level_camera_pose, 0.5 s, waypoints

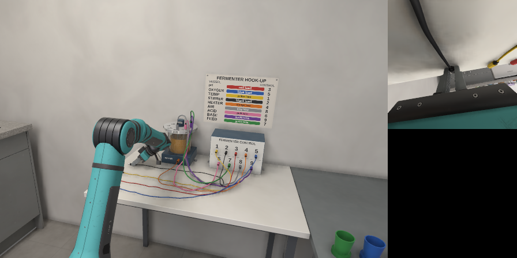R -323 636 1321, -74 67 10, -13 0 -99, 12. Camera 652, 1 30 95, 100 -4 0
R419659580426567510487500401012

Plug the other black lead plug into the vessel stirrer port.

R420642577431571509489502401000
